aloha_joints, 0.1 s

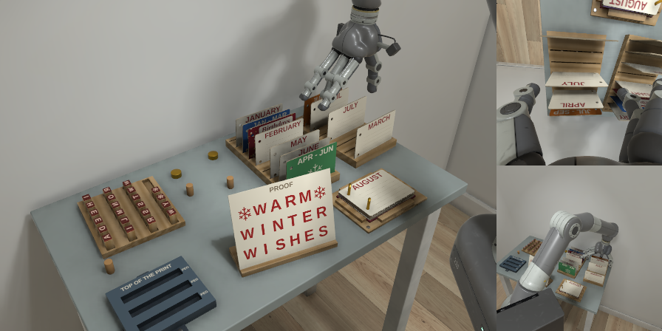R joints 70 36 -5 84 -12 73 -139, 257 -578 133, 7 6 -100, 76 65 9, 146, tips 0 -86 176, 30 125 157, 0 83 178, -30 124 157. Torso joints 699. Base. Camera 445 464 692, 5 -80 -60, -100 -4 -2
[1.223, 0.633, -0.082, 1.471, -0.206, 1.271, -2.424, 0.96, 0.000, -0.086, 0.176, 0.030, 0.125, 0.157, 0.000, 0.083, 0.178, -0.030, 0.124, 0.157, 0.699, 0.000, 0.000, 0.000]

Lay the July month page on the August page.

[1.224, 0.643, -0.080, 1.476, -0.199, 1.251, -2.419, 0.96, 0.000, -0.086, 0.176, 0.030, 0.125, 0.157, 0.000, 0.083, 0.178, -0.030, 0.124, 0.157, 0.699, 0.000, 0.000, 0.000]
